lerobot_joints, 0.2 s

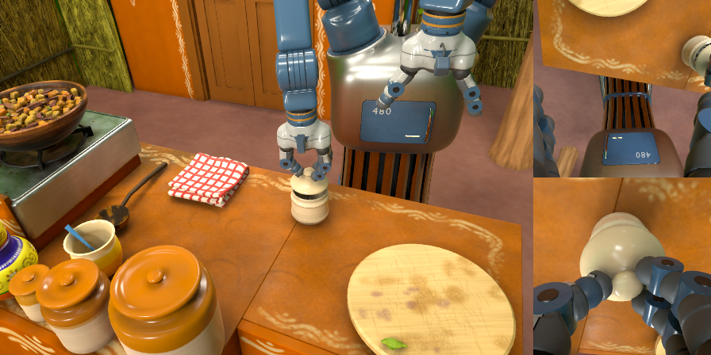R joints -1 45 -10 104 -18 31 -81, 478 -201 133, 0 7 -100, 0 100 7, 15, tips 0 -19 116, 16 19 117, -16 19 117. L joints -24 43 -3 82 -18 64 122, 516 9 316, 0 0 -100, 0 -100 0, 115, tips 0 72 116, 15 -71 117, -15 -71 117. Torso joints 302. Camera 1185 -111 652, -77 -20 -60, -19 98 -7
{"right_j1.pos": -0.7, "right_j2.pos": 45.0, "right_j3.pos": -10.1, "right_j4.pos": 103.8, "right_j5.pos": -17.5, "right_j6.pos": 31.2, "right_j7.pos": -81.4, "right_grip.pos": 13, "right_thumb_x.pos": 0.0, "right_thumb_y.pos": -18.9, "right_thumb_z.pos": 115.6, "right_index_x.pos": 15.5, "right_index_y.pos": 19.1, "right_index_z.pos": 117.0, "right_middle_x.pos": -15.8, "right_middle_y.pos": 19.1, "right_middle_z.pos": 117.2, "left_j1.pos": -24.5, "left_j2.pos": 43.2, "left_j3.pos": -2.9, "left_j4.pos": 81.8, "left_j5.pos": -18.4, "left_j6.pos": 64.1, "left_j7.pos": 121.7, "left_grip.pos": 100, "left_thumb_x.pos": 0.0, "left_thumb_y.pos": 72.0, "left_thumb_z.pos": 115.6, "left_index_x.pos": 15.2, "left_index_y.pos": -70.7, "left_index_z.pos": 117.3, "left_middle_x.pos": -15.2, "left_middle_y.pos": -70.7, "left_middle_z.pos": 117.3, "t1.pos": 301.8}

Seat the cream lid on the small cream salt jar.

{"right_j1.pos": -0.4, "right_j2.pos": 45.0, "right_j3.pos": -10.0, "right_j4.pos": 103.8, "right_j5.pos": -17.5, "right_j6.pos": 31.1, "right_j7.pos": -81.6, "right_grip.pos": 1, "right_thumb_x.pos": 0.0, "right_thumb_y.pos": -10.8, "right_thumb_z.pos": 111.3, "right_index_x.pos": 13.6, "right_index_y.pos": 13.2, "right_index_z.pos": 114.1, "right_middle_x.pos": -14.0, "right_middle_y.pos": 13.3, "right_middle_z.pos": 114.8, "left_j1.pos": -24.5, "left_j2.pos": 43.2, "left_j3.pos": -2.9, "left_j4.pos": 81.8, "left_j5.pos": -18.4, "left_j6.pos": 64.1, "left_j7.pos": 121.7, "left_grip.pos": 100, "left_thumb_x.pos": 0.0, "left_thumb_y.pos": 72.0, "left_thumb_z.pos": 115.6, "left_index_x.pos": 15.2, "left_index_y.pos": -70.7, "left_index_z.pos": 117.3, "left_middle_x.pos": -15.2, "left_middle_y.pos": -70.7, "left_middle_z.pos": 117.3, "t1.pos": 301.9}
